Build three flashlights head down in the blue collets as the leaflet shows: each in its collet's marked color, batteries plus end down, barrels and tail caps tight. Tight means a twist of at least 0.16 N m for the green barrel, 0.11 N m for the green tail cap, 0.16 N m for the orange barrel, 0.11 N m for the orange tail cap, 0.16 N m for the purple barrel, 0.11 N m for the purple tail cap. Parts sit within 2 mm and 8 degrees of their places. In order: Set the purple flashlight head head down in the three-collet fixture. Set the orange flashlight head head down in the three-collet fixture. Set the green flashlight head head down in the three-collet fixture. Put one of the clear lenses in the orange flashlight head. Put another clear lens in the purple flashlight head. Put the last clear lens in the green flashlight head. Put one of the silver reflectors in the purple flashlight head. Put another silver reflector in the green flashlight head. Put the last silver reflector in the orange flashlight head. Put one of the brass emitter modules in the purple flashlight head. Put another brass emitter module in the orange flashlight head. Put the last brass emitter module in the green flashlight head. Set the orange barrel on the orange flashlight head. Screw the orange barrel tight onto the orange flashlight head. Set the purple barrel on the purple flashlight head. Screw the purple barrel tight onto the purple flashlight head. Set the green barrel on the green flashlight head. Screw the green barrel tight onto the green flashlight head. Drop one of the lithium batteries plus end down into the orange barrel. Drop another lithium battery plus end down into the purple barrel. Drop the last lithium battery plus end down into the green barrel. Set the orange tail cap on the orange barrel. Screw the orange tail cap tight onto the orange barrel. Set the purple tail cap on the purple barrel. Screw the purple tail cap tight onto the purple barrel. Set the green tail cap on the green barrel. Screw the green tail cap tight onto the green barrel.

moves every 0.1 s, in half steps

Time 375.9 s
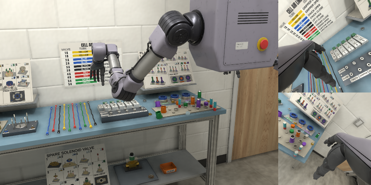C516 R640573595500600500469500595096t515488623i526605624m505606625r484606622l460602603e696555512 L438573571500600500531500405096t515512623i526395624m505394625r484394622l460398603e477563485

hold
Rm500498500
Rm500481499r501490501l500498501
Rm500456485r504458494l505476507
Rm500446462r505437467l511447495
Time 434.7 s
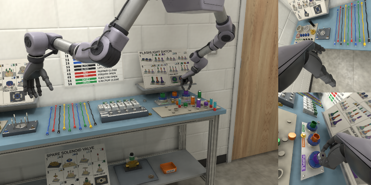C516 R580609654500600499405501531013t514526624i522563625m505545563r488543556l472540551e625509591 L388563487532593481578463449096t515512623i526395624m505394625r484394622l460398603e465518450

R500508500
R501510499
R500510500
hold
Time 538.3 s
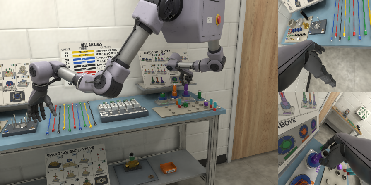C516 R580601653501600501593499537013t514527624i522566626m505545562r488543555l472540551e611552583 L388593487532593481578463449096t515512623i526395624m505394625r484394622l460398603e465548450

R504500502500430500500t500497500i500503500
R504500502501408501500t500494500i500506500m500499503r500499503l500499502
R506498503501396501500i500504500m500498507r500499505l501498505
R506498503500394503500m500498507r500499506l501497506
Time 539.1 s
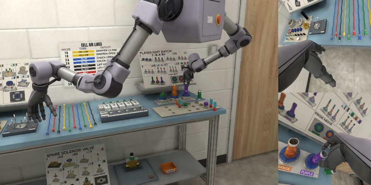C516 R581601654500600502479498598021t515521624i523572626m505544573r489540566l473538559e647517589 L388593487532593481578463449096t515512623i526395624m505394625r484394622l460398603e465548451

R497498503499414501500
R497500500499438501500
R499504496496464501500e474438557
hold
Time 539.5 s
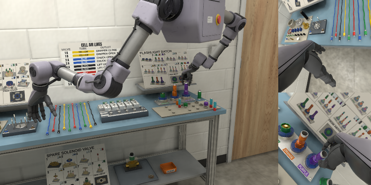C516 R581601654500600500444500583021t515521624i523572626m505544574r489540566l473538559e644495606 L388593487532593481578463449096t515512623i526395624m505394625r484394622l460398603e465548451

hold
hold
hold
hold
Rt500503500i500496500
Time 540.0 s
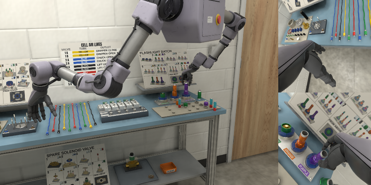C516 R581601654500600500444500583021t515522624i523571626m505544574r489540566l473538559e644494607 L388593487532593481578463449096t515512623i526395624m505394625r484394622l460398603e465548450

R500500500500502500500t500505500i500494500
Ri500494500e497498503
Rt500504500i500494500
Rt500503500i500494500
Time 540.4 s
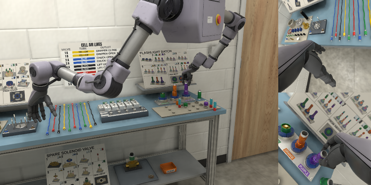C516 R581601654500600500445500583013t515526624i522565626m505544574r489540566l473538559e644494607 L388593487532593481578463449096t515512623i526395624m505394625r484394622l460398603e465548450

R500498500501502499500t500499500i500498499
R501498501503518500500t500504499i500495498r500500499e518534467
R501500501501540501500t500510498i499491497m500500497r500500497l500500498
R502504493499566501500t501513497i499490497
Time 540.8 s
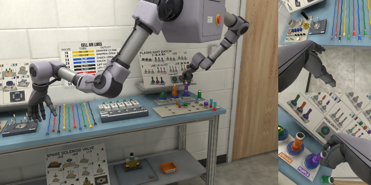C516 R581601654499600501462499592011t514527624i522562625m505544572r489540564l473538558e647500601 L388593487532593481578463449096t515512623i526395624m505394625r484394622l460398603e465548451

R502502493499586499500t502511497m500500497r500500497l500500497
R500502492499598499500t503512497i499489497m500500497r500500497
R497504491499602499500m500500497l500500498
R495504491499604499500t504511498m500500497r500500497l500500498
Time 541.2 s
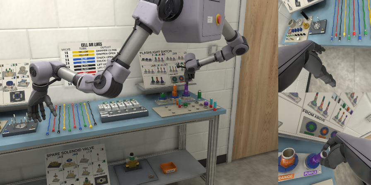C516 R582601654499600501520500598011t513527624i522562626m505544569r489540561l473538555e642528584 L388593487532593481578463449096t515512623i526395624m505394625r484394622l460398603e465548450

R495504491499604499500
R496502493499602499500m500500497r500501497l500501498
R496504493499600499500
R495504494499584499500m500500497r500501498l500501498
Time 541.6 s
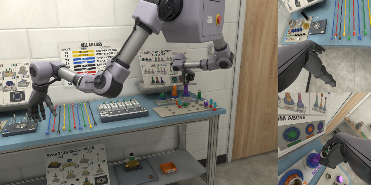C516 R581601653499600501584500555011t514528624i522563626m505544565r488541557l473539553e621547580 L388593487532593481578463449096t515512623i526395624m505394625r484394622l460398603e465548450

R496504496499562499500
R497504497499532499500
R499504499499514499500m500501499r500501499l500501499
hold
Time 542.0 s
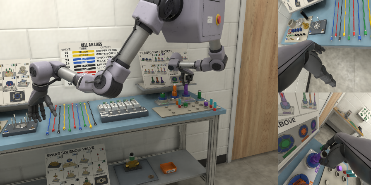C516 R581601653500600500593500537011t514528624i522563626m505544563r488542556l472540551e613551582 L388593487532593481578463449096t515512623i526395624m505394625r484394622l460398603e465548451

hold
R499500499
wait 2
R500502500
R500500500
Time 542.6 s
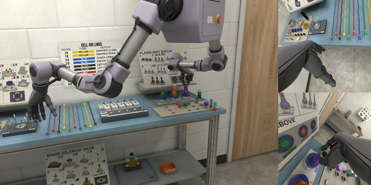C516 R581601653500600500593500537011t514527624i522563626m505545563r488543556l472540551e613551582 L388593487532593481578463449096t515512623i526395624m505394625r484394622l460398603e465548450

hold
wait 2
Rt504511497
R499502499t502505499i500495499
R499504499499498501500t499500500i500501500
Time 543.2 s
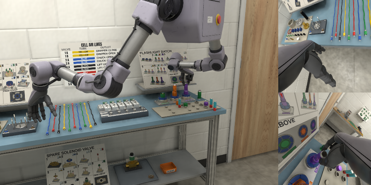C516 R581601653500600500593500537011t515527624i522563626m505545563r488543556l472540551e613551582 L388593487532593481578463449096t515512623i526395624m505394625r484394622l460398603e465548450

Rt500499500
R499504499500496500500t500499500
R500502500500482500500t500499500i500500499
R501502499501460501500t500498500i500501500
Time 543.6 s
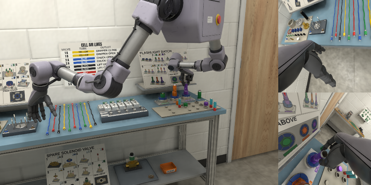C516 R581601652500600500591500542014t514526624i522565626m505545563r488543556l472540551e614551582 L388593487532593481578463449096t515512623i526395624m505394625r484394622l460398603e465548450

R504500502501434501500t500495500i500506500m500500501r500500501l500500501
R504500502500412500500i501507500m500499505r500499505l500499504
R504500504500400500500i501504500m500498507r500497506l500499504
R504498504501400501500t501500500m500499507r500498507l500499505
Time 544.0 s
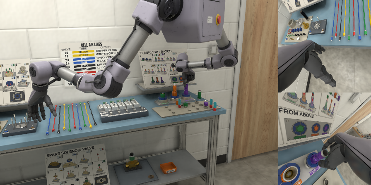C516 R581601653501600500554500584021t514521624i523571626m505543568r488541560l473539554e630542579 L388593487532593481578463449096t515512623i526395624m505394625r484394622l460398603e465548450

R503498506501398501500m500500506r500499505l500499504
R501498504501396501500l500499504
R500498506501398501500r500500502
R497498506500404503500m500500501
